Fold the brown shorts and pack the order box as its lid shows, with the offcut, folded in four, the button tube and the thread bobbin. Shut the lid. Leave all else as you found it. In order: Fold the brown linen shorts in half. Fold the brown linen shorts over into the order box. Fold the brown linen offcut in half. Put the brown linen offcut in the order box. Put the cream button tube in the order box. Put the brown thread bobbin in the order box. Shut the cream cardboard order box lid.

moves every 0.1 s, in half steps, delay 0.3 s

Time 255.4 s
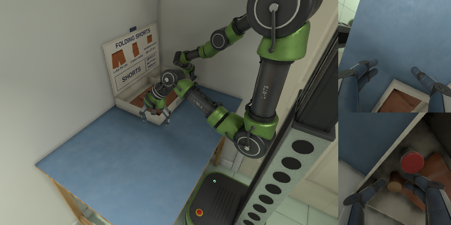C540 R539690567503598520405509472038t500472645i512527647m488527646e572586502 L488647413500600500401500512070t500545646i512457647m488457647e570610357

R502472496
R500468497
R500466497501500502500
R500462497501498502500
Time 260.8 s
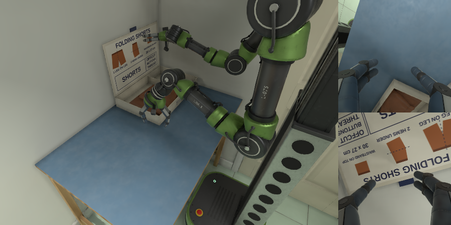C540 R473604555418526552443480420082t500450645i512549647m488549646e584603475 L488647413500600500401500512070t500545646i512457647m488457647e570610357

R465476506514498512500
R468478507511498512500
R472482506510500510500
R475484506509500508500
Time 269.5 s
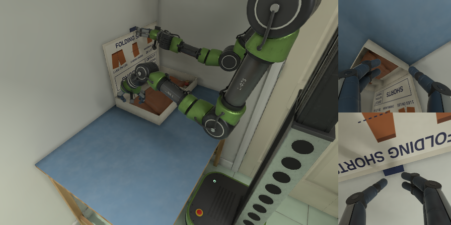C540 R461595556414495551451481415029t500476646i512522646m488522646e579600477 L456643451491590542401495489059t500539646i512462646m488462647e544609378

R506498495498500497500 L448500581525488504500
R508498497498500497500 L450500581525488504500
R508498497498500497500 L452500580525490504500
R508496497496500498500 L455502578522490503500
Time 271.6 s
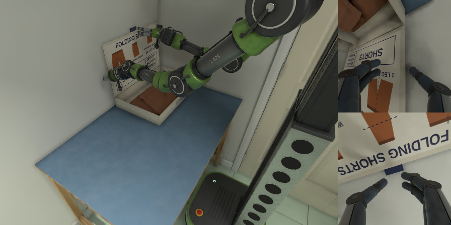C540 R463594554414503551450478417029t500476646i512522646m488522646e581601476 L426645502472559576406500465059t500539646i512462646m488462647e518590407

L488502511
L493500510
L497500510
L500502507
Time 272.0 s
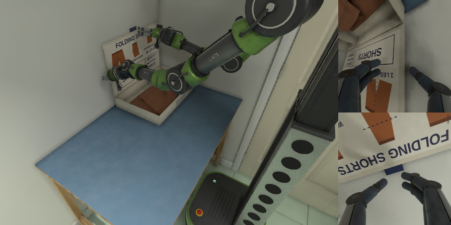C540 R463594554414503551450478417029t500476646i512522646m488522646e581601476 L424645504472559576406500465059t500539646i512462646m488462647e515586410

L502504509
L503504510
L506504511
L506504511t500503500
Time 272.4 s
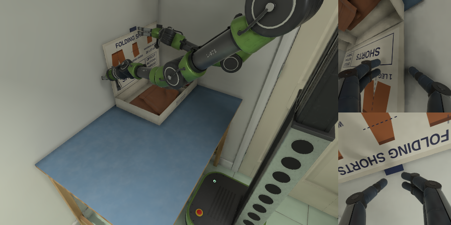C540 R463594554414503551450478417029t500476646i512522646m488522646e581601476 L423646506472559576406500465059t500538645i512462646m488462647e513583412

L508506511
L508506511
L510504510t500505501
L510504510t500505501
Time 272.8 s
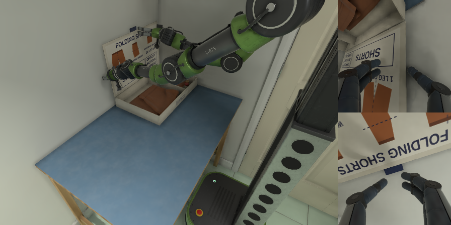C540 R463594554414503551450478417029t500476646i512522646m488522646e580601476 L423648507472559576406500465057t500536645i512462646m488462647e512580415

L510504510t500505501
L510502507t500505501
L509500506
L510498503t500505501
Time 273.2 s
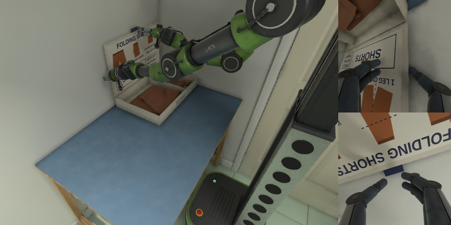C540 R463594554414503551450478417029t500476646i512522646m488522646e580601476 L425649509471559576406500465058t500538645i512462646m488462647e511577417

L511498502
hold
L510496500
L510496497
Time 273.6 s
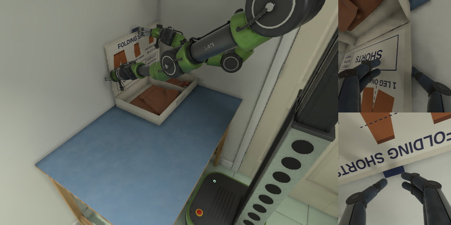C540 R463594554414503551450478417029t500476646i512522646m488522646e580601476 L426650510472559576406500465060t500540646i512462646m488462647e511577418

L510496497t500501500
L512498496
Lt500498500
L511496494t500497500
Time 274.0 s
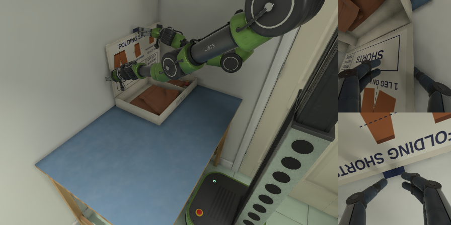C540 R463594554414503551450478417029t500476646i512522646m488522646e581601476 L427650510472559576406500465063t500543646i512462646m488462647e513579417

L511496494
Lt500497499
hold
Lt500498499
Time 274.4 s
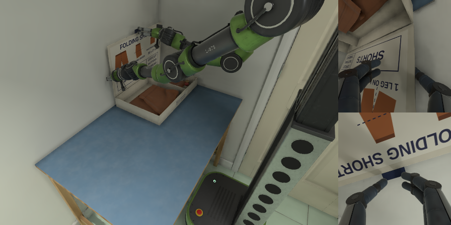C540 R463594554414503551450478417029t500476646i512522646m488522646e581601476 L428651510472559576406500465062t500542646i512462646m488462647e514581416

Lt500498500
hold
Lt500498500
hold
Lt500498500
R502498499499500498500t500491499i500509500m500509500
R503498498498502497500t500480499i500517500m500517500
R503498498497504492500t500473498i500520500m500520500 Lt500498500
R502498496496502491500t500483499i500517499
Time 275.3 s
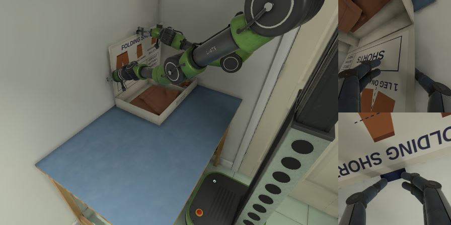C540 R463594554414503551449478417030t500476646i512522646m488523646e581601476 L428651510472559576406500465060t500540645i512462646m488462647e514581415

R502496496496502488500t500494500i500509500
R500496497495500486500t500502501 Lt500501500
R502496499494500485500
R500498500493500483500
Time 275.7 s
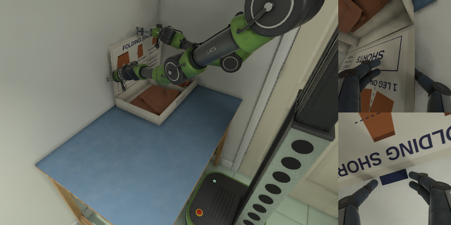C540 R463595554415508552447478418073t500452644i512542646m488542646e580601476 L429651510472559576406500465058t500538645i512462646m488462647e514582415

R500496500491500482500
R500496500491500482500
R502494499490500480500
R502496499490500480500
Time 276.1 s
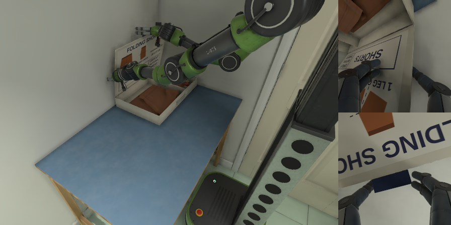C540 R463595554416517552446480419072t500454645i512545647m488543646e578600477 L429651510472559576406500465059t500539645i512462646m488462647e514582415

R499496498490500480500
R499496498490498480500
R499496498490498480500
R498494501490498480500
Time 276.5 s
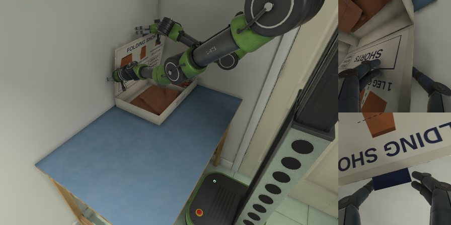C540 R463594554419529551443482420072t500455645i512545647m488543646e574598478 L429651510472559576406500465060t500539645i512462646m488462647e514582415

R497496502490500480500
R495496504490500480500
R492496503489500481500
R492496503489498481500
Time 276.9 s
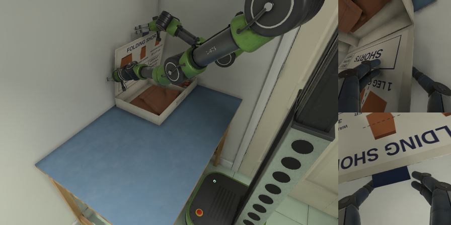C540 R463594555422541548442484420072t500455645i512545647m488543646e570595480 L429651510472559576406500465060t500539645i512462646m488462647e514582415

R492496503491498482500
R494494502493498483500
R494496502494500485500
R494494502493500488500
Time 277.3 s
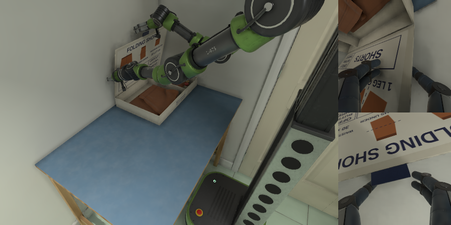C540 R461594556427552545441485421072t500455645i512545647m488543646e565591483 L428651510472559576406500465060t500539645i512462646m488462647e514582415

R494496502493500488500
R494496502494498489500
R497498502
R498496501499498496500
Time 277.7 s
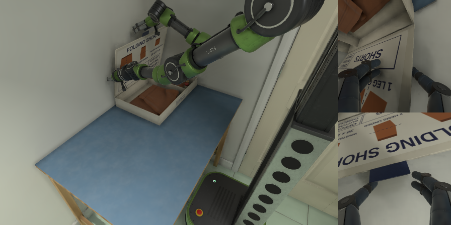C540 R460594556432560542440487421072t500455645i512545647m488543646e561587485 L428651510472559576406500465060t500539645i512462646m488462647e514582415

hold
hold
hold
hold
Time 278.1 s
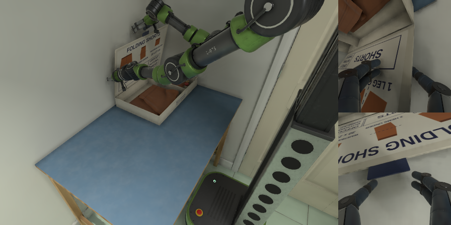C540 R459594557434564540440488421072t500455645i512545647m488543646e560585486 L428651510472559576406500465060t500539645i512462646m488462647e514582415

hold
R500498497 Lm500501500
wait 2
R505496494
R511494492502500499500
R516492488504498499500
R519492489
R521492487504496499500
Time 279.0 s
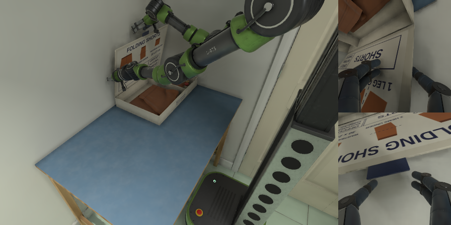C540 R459594556434564540440489421072t500455645i512545647m488543646e560585485 L428651510472559576406500465060t500539645i512462646m488462647e514582415

R522492486504496499500
R524496485504496499500
R525498484507496500500
R527502485507496500500
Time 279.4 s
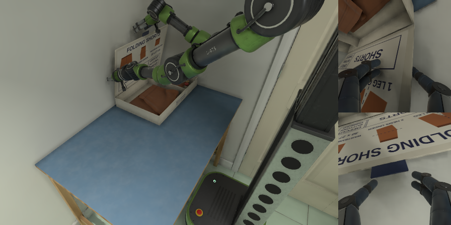C540 R462593555434563541441491420072t500455645i512545647m488543646e562588484 L429651510472559576406500465060t500539645i512462646m488462647e514582415

R528504484507496500500
R525506484507496500500
R525510484506496498500
R525514484504496499500
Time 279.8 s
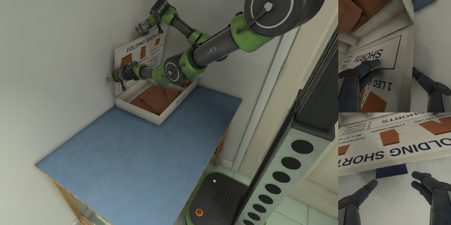C540 R466593552434562541443494418072t500455645i512545647m488543646e566592482 L428651510472559576406500465060t500539645i512462646m488462647e514582415

R525516484504496499500
R524518485506496501500
R521518487506496501500
R519518489504496499500
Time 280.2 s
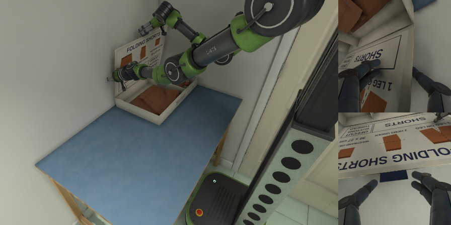C540 R470595550433561542445497416072t500455645i512545647m488543646e571595479 L428651510472559576406500465060t500539645i512462646m488462647e514582415

R514516489
R511510492
hold
hold
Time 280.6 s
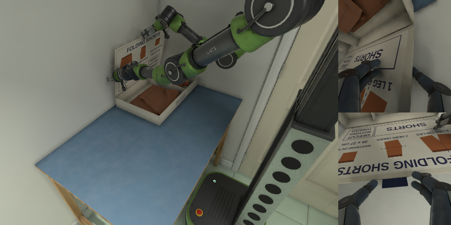C540 R473598548432560542447499415072t500455645i512545647m488543646e575598477 L429651510472559576406500465060t500539645i512462646m488462647e514582415

hold
Rt500505500i500496500m500496500
Rt500512500i500488500m500488500
Rt500512500i500488500m500488500
Rt500512500i500488500m500488500
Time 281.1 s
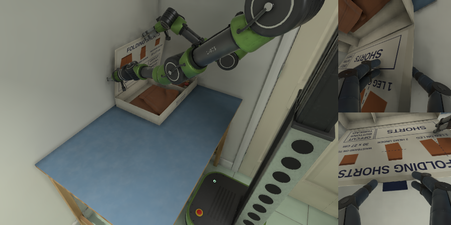C540 R474599547432560542447500415072t500455645i512545647m488543646e576599477 L429651510472559576406500465060t500539645i512462646m488462647e514582415

Rt500512500i500488500m500488500
Rt500512500i500488500m500488500
Rt500502500i500498500m500499500
Rt500505499i500496499m500496499
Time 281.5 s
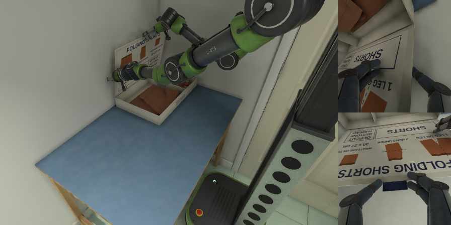C540 R474599547432561542447500415046t500468645i512532647m488531646e576599477 L429651510472559576406500465060t500539645i512462646m488462647e514582415

Rt500501500i500499500m500499500
Rt500505499i500496499m500496499
Rt500506498i500494499m500495499
Rt500499500i500500501m500501500
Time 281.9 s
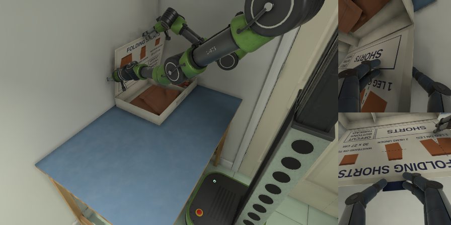C540 R474599547432560542447500415032t500476645i512525646m488524646e576599477 L429651510472559576406500465060t500539645i512462646m488462647e514582415

Rt500502500i500498500m500499500
Rt500499501m500500501
Rt500501500
Rt500504499i500496499m500497500
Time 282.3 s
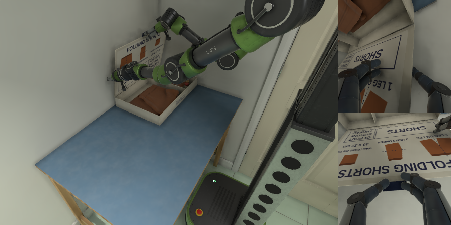C540 R474599547432560542447500415024t500480645i512521646m488521646e576599477 L429651510472559576406500465060t500539645i512462646m488462647e514582415

Rt500500501i500499500m500500501
Rt500503500i500497500m500498500
Rt500497501i500501501m500501500
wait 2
R502500499501500502500 L502496489
L500494480
L499494468
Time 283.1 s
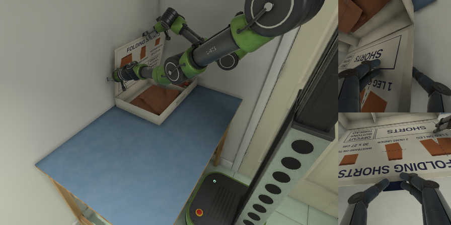C540 R474599547432560542447500415024t500479645i512519647m488520646e576599477 L429651510472559576406500465060t500539645i512462646m488462647e514582415

L496494461
R500498497 L494496455m500499500
L492494452
L489494448
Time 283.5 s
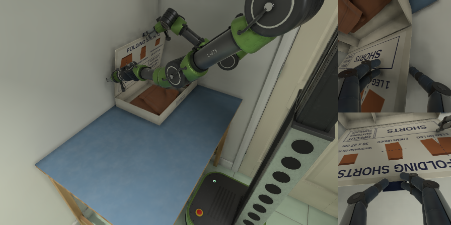C540 R474599548432560542447500415024t500479645i512519647m488520646e576599477 L428650507472559576406500465059t500539645i512462646m488462647e516586412

R502500499501500502500 L486494443
L479494434
R505500496 L477492428
R508500494 L473492423
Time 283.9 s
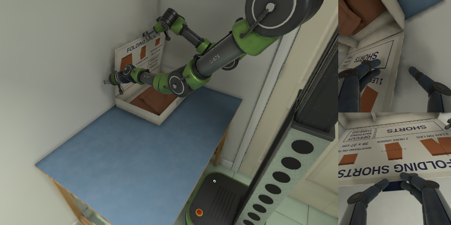C540 R474599548432560542447500415024t500479645i512519647m488520646e576599477 L426650498472559576406500465060t500539645i512462646m488462647e518591405

R511502492 L476492423
R514504492 L480490425
R517506490 L487492428
R521506487501500502500 L495490429
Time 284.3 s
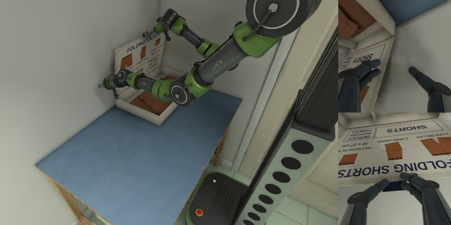C540 R474600547431559542447500415024t500479645i512519647m488520646e577600476 L421649487472559576406500465060t500539645i512462646m488462647e519595398

R525508484 L503490430
R535510480 L509490428
R541514475 L515490429
R547518473 L521490430
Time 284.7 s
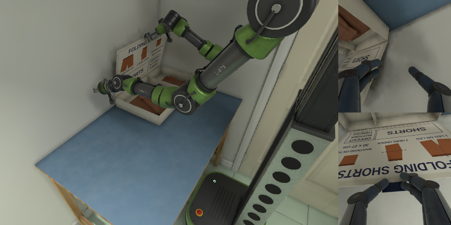C540 R477601545431559543447500415024t500479645i512519647m488520646e580601475 L419648475472559576406500465060t500539645i512462646m488462647e522599391

R550522470 L523490433
R552526469 L528490440
R553528468501500502500 L529490444
R555530470 L532492452
